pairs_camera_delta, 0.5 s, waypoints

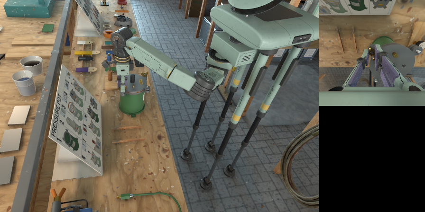R -171 -89 1102, -10 74 67, -18 -68 71, 14. Base. Camera 879, 10 -73 -67

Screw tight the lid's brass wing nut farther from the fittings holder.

rotation rx=-0.2 ry=+1.0 rz=+0.9 grip=-14
